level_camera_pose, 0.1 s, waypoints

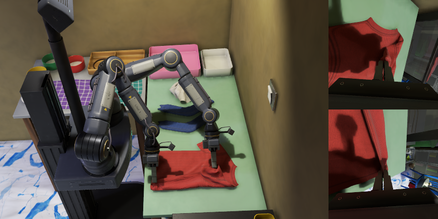R -121 1329 972, 2 81 -59, 2 -59 -80, 3. L 148 1324 1039, 3 76 -65, 2 -65 -76, 3. Base. Camera 1368, -4 68 73, 100 6 0
R470832493502581441502441420003 L537831510503576435502435424003 B500500500

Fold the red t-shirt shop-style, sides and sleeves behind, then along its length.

R470832493502580441502441420002 L537831510503576435502435424004
